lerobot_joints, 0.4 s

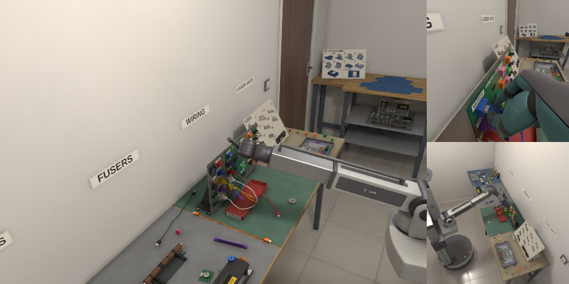R joints -3 102 233 -51 -78 117, 857 -113 1121, 62 -19 -76, -21 -97 7, 0, tips 17 37 122, 16 62 122, 7 32 70, -8 29 64, -17 31 56. Torso joints 601. Base. Camera 409 1231 1964, 34 -81 -47, -93 -35 -6
{"j1.pos": -2.9, "j2.pos": 102.5, "j3.pos": 232.7, "j4.pos": -50.5, "j5.pos": -78.2, "j6.pos": 117.5, "grip.pos": 0, "thumb_x.pos": 16.7, "thumb_y.pos": 37.2, "thumb_z.pos": 121.8, "index_x.pos": 15.7, "index_y.pos": 62.5, "index_z.pos": 122.2, "middle_x.pos": 6.9, "middle_y.pos": 32.4, "middle_z.pos": 70.0, "ring_x.pos": -7.9, "ring_y.pos": 29.1, "ring_z.pos": 64.0, "little_x.pos": -17.1, "little_y.pos": 31.3, "little_z.pos": 56.4, "t1.pos": 601.4, "forward.pos": 0.0, "left.pos": 0.0, "turn_left.pos": 0.0}

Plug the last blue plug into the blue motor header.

{"j1.pos": -2.6, "j2.pos": 102.4, "j3.pos": 229.6, "j4.pos": -50.1, "j5.pos": -76.9, "j6.pos": 118.2, "grip.pos": 0, "thumb_x.pos": 19.6, "thumb_y.pos": 57.7, "thumb_z.pos": 113.0, "index_x.pos": 18.7, "index_y.pos": 42.1, "index_z.pos": 116.2, "middle_x.pos": 6.8, "middle_y.pos": 32.2, "middle_z.pos": 70.7, "ring_x.pos": -8.2, "ring_y.pos": 29.1, "ring_z.pos": 62.8, "little_x.pos": -16.8, "little_y.pos": 31.6, "little_z.pos": 56.8, "t1.pos": 601.4, "forward.pos": 0.0, "left.pos": 0.0, "turn_left.pos": 0.0}
